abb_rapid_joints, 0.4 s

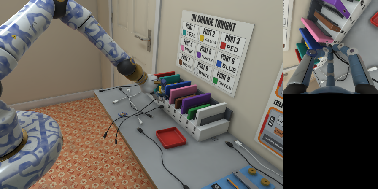R joints -46 56 -37 100 -22 -14 -121, 695 158 901, 74 0 -68, -68 1 -74, 7, tips 0 -5 145, 14 7 147, -13 7 147. Torso joints 576. Base. Camera 198 -558 1367, 42 77 -47, 89 -46 4
MoveAbsJ [-46.3,56.3,-37.0,99.7,-22.0,-13.5,-120.8], vmax, fine, tool0;
g_MoveTo 6.9;
Set_thumb [0.0,-4.6,144.5];
Set_index [13.5,6.6,146.6];
Set_middle [-13.1,6.6,146.6];
Set_torso [575.5];
Set_base [0.0,0.0,0.0];

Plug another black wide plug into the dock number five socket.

MoveAbsJ [-52.5,73.8,-44.2,97.1,-6.7,-24.3,-120.2], vmax, fine, tool0;
g_MoveTo 0.0;
Set_thumb [0.0,-1.6,142.5];
Set_index [-2.5,2.6,138.6];
Set_middle [2.5,2.1,138.6];
Set_torso [576.4];
Set_base [0.1,-0.2,0.0];
